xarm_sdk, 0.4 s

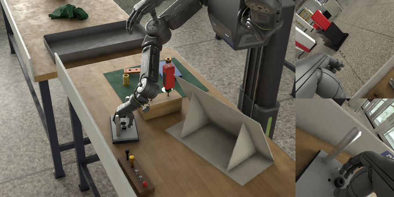R 560 44 34, 3 -1 -100, 95 -30 3, 28, tips 12 19 104, 20 60 105, 5 59 105, -8 34 55, -18 33 49. L 507 171 526, 0 0 -100, -100 0 0, 81, tips 13 10 103, 18 -89 104, 3 -90 105, -11 -90 102, -24 -88 86. Base. Camera 873 1370 1093, -25 -79 -56, -95 31 -1
right.set_servo_cartesian([560.2, 43.9, 33.7, 178.2, 0.0, 72.7])
right.set_gripper_position(291)
right.move_thumb(12.3, 19.1, 104.4)
right.move_index(20.4, 59.5, 105.4)
right.move_middle(5.3, 59.1, 105.2)
right.move_ring(-8.1, 33.8, 54.5)
right.move_little(-18.4, 32.9, 48.8)
left.set_servo_cartesian([506.7, 170.9, 525.6, 179.8, -0.1, -89.9])
left.set_gripper_position(850)
left.move_thumb(12.6, 10.3, 103.3)
left.move_index(17.7, -89.0, 104.3)
left.move_middle(3.3, -89.5, 105.2)
left.move_ring(-10.5, -90.1, 102.1)
left.move_little(-23.7, -87.9, 85.7)
base.move(0.0, 0.0, 0.0)

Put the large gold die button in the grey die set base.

right.set_servo_cartesian([559.3, 42.5, 105.5, 178.2, 0.0, 73.3])
right.set_gripper_position(370)
right.move_thumb(12.4, 15.3, 104.3)
right.move_index(20.4, 63.3, 105.3)
right.move_middle(5.3, 63.2, 105.3)
right.move_ring(-8.2, 33.8, 54.7)
right.move_little(-17.4, 32.9, 49.4)
left.set_servo_cartesian([506.8, 170.8, 525.6, 179.8, -0.1, -89.9])
